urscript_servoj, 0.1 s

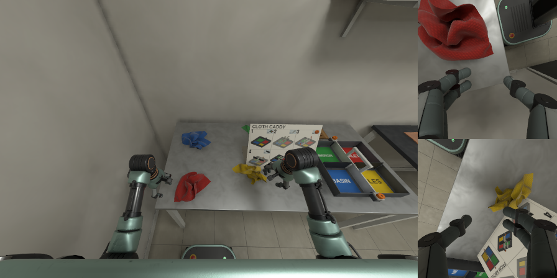R joints -1 21 121 21 -108 -19, 427 -303 1002, 18 0 -98, 85 50 15, 50, tips 0 -34 145, 12 33 147, -12 33 147. L joints 0 3 108 11 -109 -16, 407 224 927, -2 -12 -99, -94 33 -2, 51, tips 0 35 145, 12 -34 147, -12 -34 147. Torso joints 861. Base. Head 0 49. Camera 131 0 1620, 66 0 -75, 0 -100 0
servoj([-0.0150, 0.3603, 2.1101, 0.3697, -1.8804, -0.3318]) # right
rq_move(155) # right
set_thumb([0.000, -0.034, 0.145]) # right
set_index([0.012, 0.033, 0.147]) # right
set_middle([-0.012, 0.033, 0.147]) # right
servoj([0.0017, 0.0582, 1.8871, 0.1879, -1.9019, -0.2795]) # left
rq_move(151) # left
set_thumb([0.000, 0.035, 0.145]) # left
set_index([0.012, -0.034, 0.147]) # left
set_middle([-0.012, -0.034, 0.147]) # left
set_torso([0.861])
set_base([0.000, 0.000, 0.0000])
set_head([0.0002, 0.8487])

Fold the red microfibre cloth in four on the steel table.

servoj([-0.0004, -0.0048, 1.8385, 0.1204, -1.8907, -0.4602]) # left
rq_move(150) # left
